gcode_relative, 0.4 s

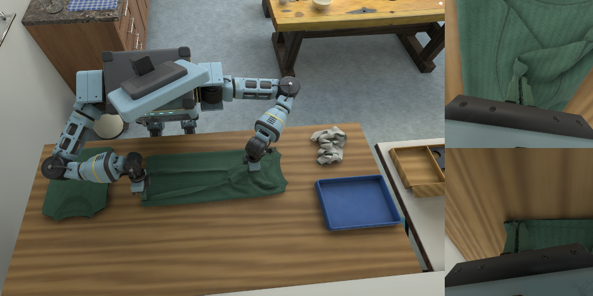R 439 -99 27, 38 0 -93, -93 0 -38, 4. L 345 410 35, -1 0 -100, 100 -1 -1, 4. Base. Camera 858 216 1172, -49 5 -87, 9 100 1

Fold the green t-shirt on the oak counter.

T1 G91 G1 X0.0 Y0.0 Z0.0 A0.0 B0.0 C0.0 S0.0
T2 G91 G1 X-11.2 Y-11.6 Z4.8 A0.0 B0.0 C0.0 S0.0
